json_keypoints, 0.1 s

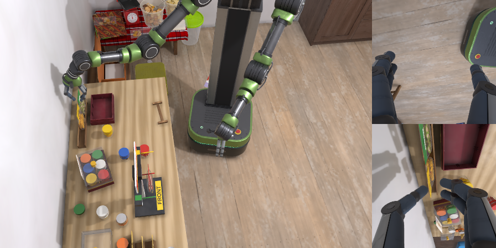R 533 -781 199, 17 4 -98, -28 96 0, 21, tips 0 -20 146, 12 19 146, -12 18 147. L 563 -19 -12, 0 0 -100, -100 0 0, 126, tips 0 75 145, 12 -74 147, -12 -74 147. Base. Camera 1525 -121 1561, -56 -5 -83, -13 99 3
{"right": {"points": [512.5, -786.3, 316.7, 538.5, -800.6, 198.6, 527.2, -761.3, 198.5], "thumb": [0.0, -19.5, 145.7], "index": [11.5, 18.7, 146.3], "middle": [-11.5, 18.4, 146.5]}, "left": {"points": [563.0, -19.5, 108.3, 490.1, -19.0, -11.8, 636.2, -19.1, -11.6], "thumb": [0.0, 75.2, 145.4], "index": [11.5, -74.1, 146.5], "middle": [-11.5, -74.1, 146.5]}, "base": [0.0, 0.0, 0.000]}

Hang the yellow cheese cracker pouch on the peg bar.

{"right": {"points": [515.3, -785.5, 315.6, 540.9, -800.0, 197.5, 529.5, -760.4, 197.3], "thumb": [0.0, -19.6, 145.6], "index": [11.5, 18.8, 146.3], "middle": [-11.5, 19.0, 146.5]}, "left": {"points": [565.8, -18.9, 106.7, 492.7, -18.5, -13.2, 638.8, -18.6, -13.3]}, "base": [-1.3, 0.0, -0.001]}
